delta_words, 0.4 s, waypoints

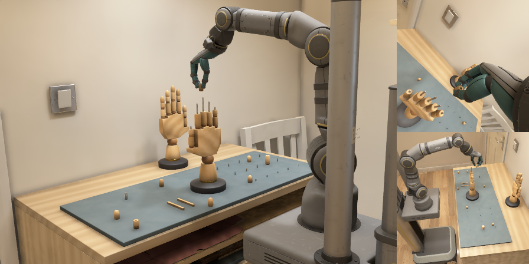R 2 148 1356, -2 100 2, -68 -2 73, 7, tips 13 28 104, 21 46 105, 5 49 105. Base. Camera 474, -1 21 98, 100 3 0

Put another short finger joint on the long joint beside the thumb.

R left 12 down 15 near 55 cw 3 close 7t501509497i499495498m500495498 B500500500
